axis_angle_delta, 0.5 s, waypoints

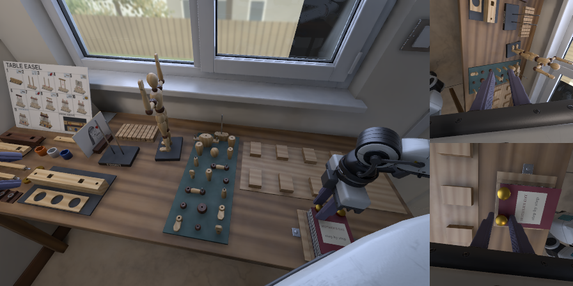R 247 -405 66, 1 0 -100, -81 59 0, 34. L 416 195 350, 45 -46 -77, 80 -18 57, 30. Base. Camera 145 -31 569, 66 -27 -70, -38 -92 0

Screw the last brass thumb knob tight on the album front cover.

right position: 0.0 0.0 0.0; rotation: 0.00 0.00 1.00 23.7
left position: 0.0 0.0 0.0
base: 0.0 0.0 0.0
